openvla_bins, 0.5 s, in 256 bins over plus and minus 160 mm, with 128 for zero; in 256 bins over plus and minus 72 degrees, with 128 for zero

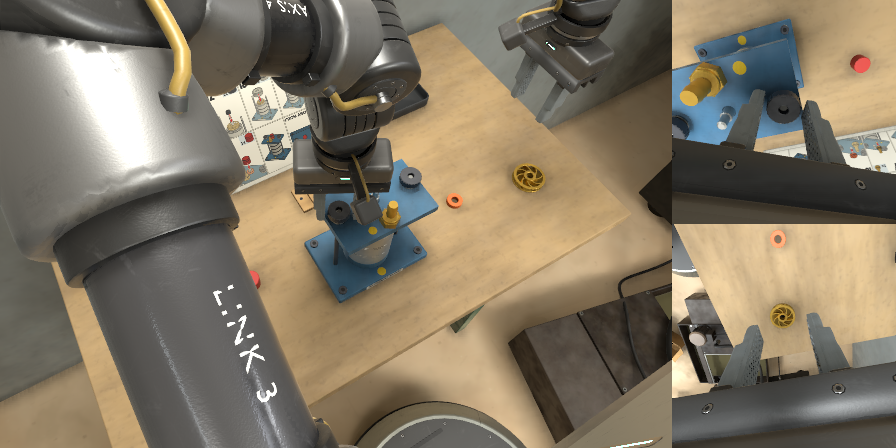R 280 -176 697, -3 49 87, -50 -76 41, 44. L 4 -19 649, -3 49 87, -100 3 -5, 37. Camera 739, 3 -49 -87

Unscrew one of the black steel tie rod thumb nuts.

128 128 128 128 128 128 101 128 128 128 125 180 220 86
